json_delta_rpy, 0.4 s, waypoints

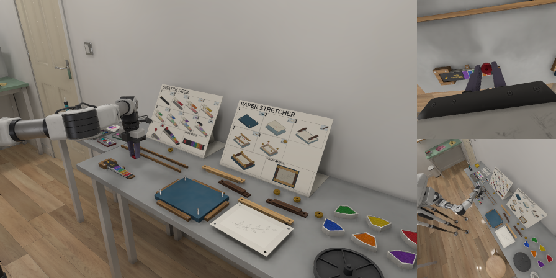R 741 70 80, -1 0 -100, 44 -90 0, 24. Base. Camera 428 -1149 680, 44 80 -41, 87 -50 -3

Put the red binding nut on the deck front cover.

{"arm": {"position": {"x": -20.6, "y": 25.3, "z": 5.0}, "rotation": {"roll": 0.6, "pitch": -0.1, "yaw": 26.4}, "grip": 0.00}}
